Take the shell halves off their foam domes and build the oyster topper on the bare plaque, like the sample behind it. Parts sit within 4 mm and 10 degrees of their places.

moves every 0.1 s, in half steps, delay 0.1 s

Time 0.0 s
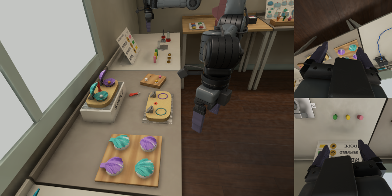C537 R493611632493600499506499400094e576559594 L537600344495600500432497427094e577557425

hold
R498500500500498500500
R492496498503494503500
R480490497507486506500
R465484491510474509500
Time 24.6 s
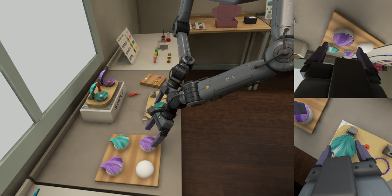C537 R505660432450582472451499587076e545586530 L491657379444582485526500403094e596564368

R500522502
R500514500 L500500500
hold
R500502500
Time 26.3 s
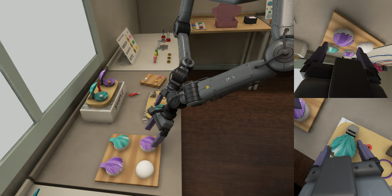C537 R505664432450582473450499587087e546586528 L491657379444582485526500403094e596564368

R509474506 L494524501
R511464507e487500519 L492532498500502500500
R511460507496500501500 L490534498
R505462503489500501500 L490528498500500500482
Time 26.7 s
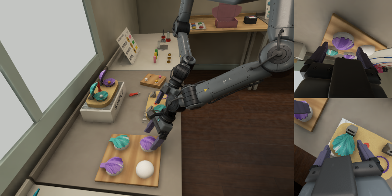C537 R507659433450582472450499587087e545586531 L490662379444582485525500403094e593566371

R504468501481498502500 L492520500
R499472498473496502500 L496512499
R497478497471496501500 L498504500
R497482497475496502500
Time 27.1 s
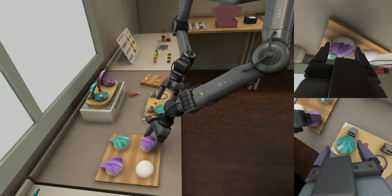C537 R508651433450577460449510585087e545587539 L488667378444582485525500403077e590568374

R499486498481496502500
R498492500487498501500
R498496500
hold
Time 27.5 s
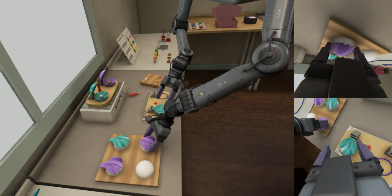C537 R508648433450570448447523582087e546587546 L488667378444582485525500403077e590568374

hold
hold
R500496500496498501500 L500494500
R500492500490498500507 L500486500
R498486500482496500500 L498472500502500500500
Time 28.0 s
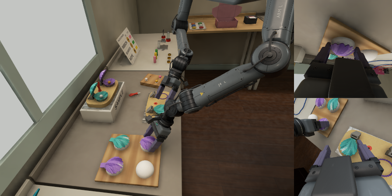C537 R508647432450568447446524581087e546586547 L488666378444582485525500403077e590568373

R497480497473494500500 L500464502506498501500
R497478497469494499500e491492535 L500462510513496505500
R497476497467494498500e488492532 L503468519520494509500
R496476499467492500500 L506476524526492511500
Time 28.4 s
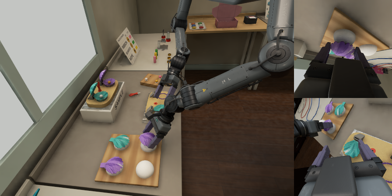C537 R507644432453558433444539573094e545585553 L488659379443581489526505404077e593566370

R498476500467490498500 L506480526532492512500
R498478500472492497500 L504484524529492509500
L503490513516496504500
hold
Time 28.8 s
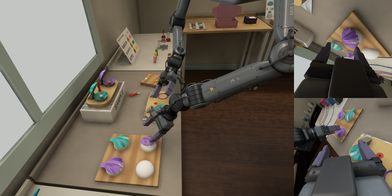C537 R506638432458541419441555559094e544584559 L489654384437577502531528409076e599565368

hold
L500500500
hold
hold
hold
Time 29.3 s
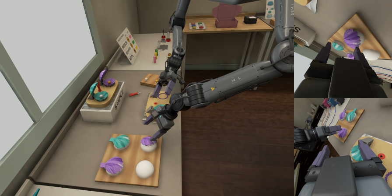C537 R506638432458540418440556558094e544584559 L489654385436577503531529410076e600565368

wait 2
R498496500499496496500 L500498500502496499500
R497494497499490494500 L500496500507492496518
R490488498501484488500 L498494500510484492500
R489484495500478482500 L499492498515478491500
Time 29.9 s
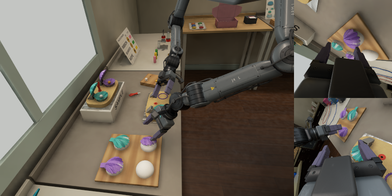C537 R506637431464541416440558555094e541583560 L489654385438579503536532412076e600565368

R486482497501472480500 L499492498517476490500
R489482495501470480500 L500494498517474488500
R486482497501470478500 L499494498517472488500
R486482499502470476500 L500496498515470487500
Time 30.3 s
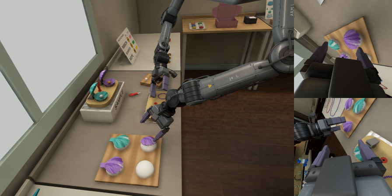C537 R503633430488545412439567543094e530578562 L489652384444583502555538426094e599566369

R486482499503470478500 L499496498515470487500
R488482497503470478500 L500498498515470487500
R488484497503470478500 L501500496514470487500
R488484499503472478500 L500500498513470489500
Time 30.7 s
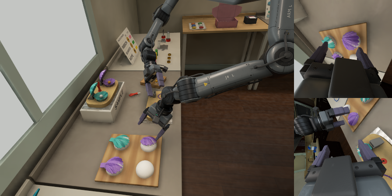C537 R500629430516547413444577531094e517572558 L489651384452588500574540446094e596568372

R487486501505472479500 L499500498513470489500
R488486499505470479500 L500502498513470489500
R486486499505472479500 L499502496511468488500
R487486501505474481500 L501504496511468488500
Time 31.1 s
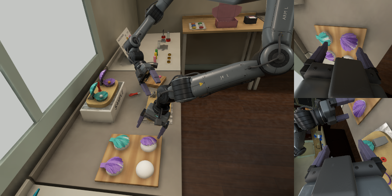C537 R497626430542545421451585522094e506565546 L489652383460592499587538469094e592570375

R493492502503480486500 L500504498511470488500
R494494501502488492500 L500504498509468488500
L500506498509468490500
L500508498509468490500
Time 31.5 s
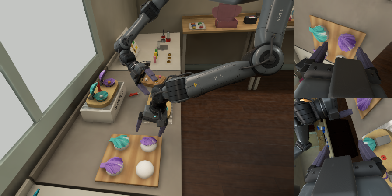C537 R495624430556542428457588518094e499557532 L489653383469595497595531495094e588572380

L502508499507468489500
L500508498507468489500
L500510498507468489500
L500510498504470491500
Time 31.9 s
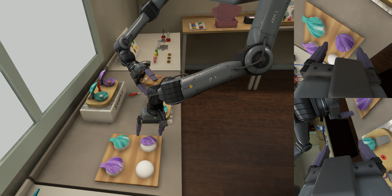C537 R496624430556542428457588518094e499557531 L489654382477597497595523521094e583573385

L500510500501480494500
L500506498501488496500
L500502498500494498500
hold
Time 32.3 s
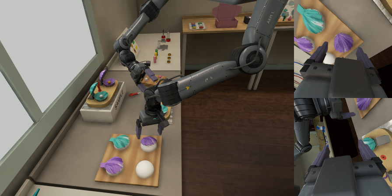C537 R496624430556542428457588518094e499557531 L490656382482598496592518534094e579573388

hold
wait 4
L498508500
L496516499
L496526499
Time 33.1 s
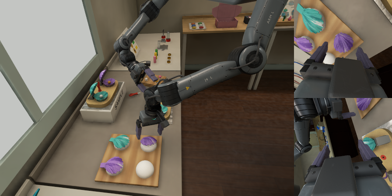C537 R496624430556542428457588518094e499557531 L489657382482598495592518534094e579573388

L496534499
L496536499
L496530499500498500480
L496520499
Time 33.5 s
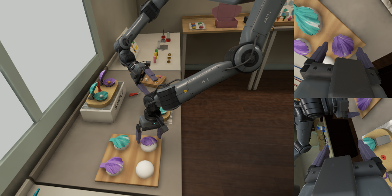C537 R496624430556542428457588518094e499557531 L489664382483598496592518534094e576572389

L498514500
hold
hold
hold
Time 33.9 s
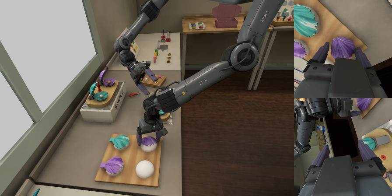C537 R496624430556542428457588518094e499557531 L488667381483598495592518535078e574572390

hold
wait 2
L500494500
L502484500
L502472500501502502500
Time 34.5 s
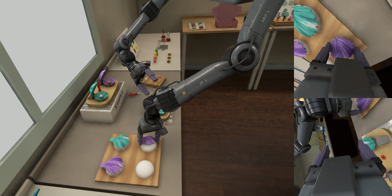C537 R496624430556542428457588518094e499557531 L488666381483598495592518535076e574572390

L501464502501504504500
L501464506501512506500
L501470515501520511500
L503476519502526517500
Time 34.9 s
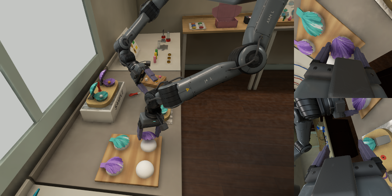C537 R496624430556542428457588518094e499557531 L488659383478598497593522529076e579573387

L505480522501530521500e551510484
L504482524501530521500
L504482524501530521500
L503482523499530522500
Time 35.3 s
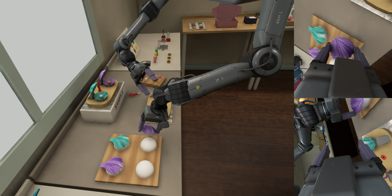C537 R496624430556542428457588518094e499557531 L489654388464593504593536508076e589575384

L504484524496528524500
L504482524496528524500
L505482522496528524500
L503482521494528525500
